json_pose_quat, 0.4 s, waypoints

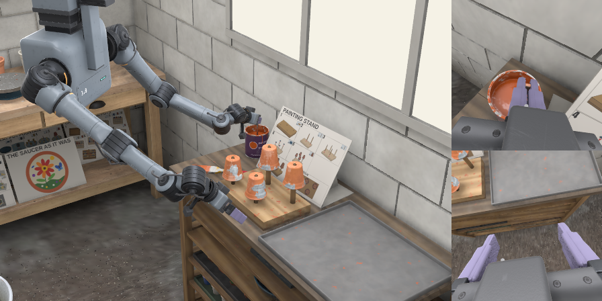R 735 -298 1177, 39 52 -76, 80 -59 0, 94. L 524 616 1039, 19 85 -50, 98 -22 -1, 6. Base. Camera 1303 -1848 2300, -31 82 -48, 94 35 -1
{"right": {"position": [0.735, -0.298, 1.177], "rotation": [0.154, -0.838, -0.423, -0.307], "gripper": 0.094}, "left": {"position": [0.524, 0.616, 1.039], "rotation": [0.314, -0.677, -0.540, -0.389], "gripper": 0.006}, "base": [0.000, 0.000, 0.000]}

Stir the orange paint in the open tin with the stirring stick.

{"right": {"position": [0.734, -0.298, 1.177]}, "left": {"position": [0.532, 0.659, 1.039], "rotation": [0.313, -0.678, -0.539, -0.389], "gripper": 0.000}}
